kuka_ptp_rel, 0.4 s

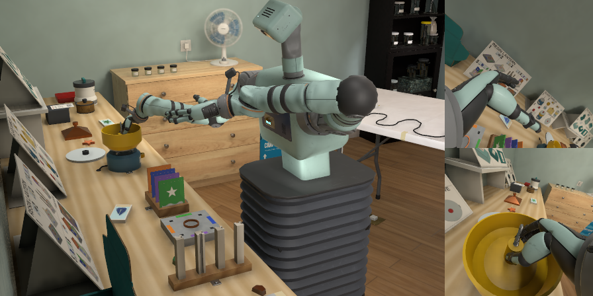R joints 10 54 12 103 48 -110 144, 459 -592 132, 52 -8 -85, -17 -99 0, 28, tips 14 18 104, 18 59 105, 3 59 105. L joints -63 128 83 137 -164 36 7, 431 83 413, 28 -96 -5, -90 -28 33, 81, tips 13 10 103, 18 -89 104, 3 -89 105. Torso joints 249. Base. Camera 873 1372 783, -37 -86 -34, -92 40 -2

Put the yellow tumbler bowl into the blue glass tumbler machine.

R: PTP_REL {A1 -0.14, A2 0.03, A3 0.03, A4 0.10, A5 -0.04, A6 0.29, A7 -0.25}
R: GRIP(38.7)
R: SET_thumb({thumb_x -0.7, thumb_y -10.7, thumb_z 0.6})
R: SET_index({index_x 0.2, index_y 8.9, index_z 0.8})
R: SET_middle({middle_x -0.2, middle_y 7.8, middle_z 0.4})
L: PTP_REL {A1 0.00, A2 -0.06, A3 0.00, A4 0.04, A5 0.00, A6 -0.02, A7 0.00}
